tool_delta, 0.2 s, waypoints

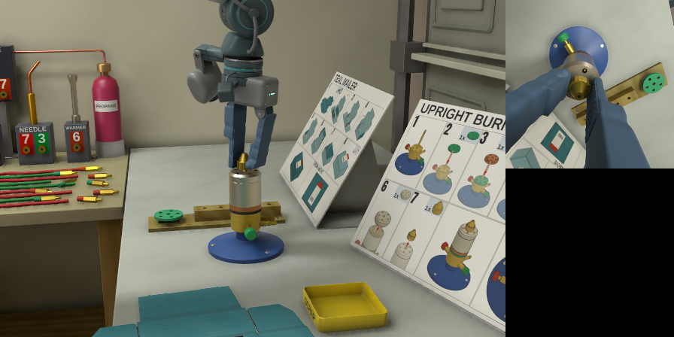R -27 268 1034, -6 100 5, -80 -8 60, 25. Base. Camera 427, 0 26 96, 100 1 0

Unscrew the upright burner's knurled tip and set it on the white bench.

R506500497500504446475
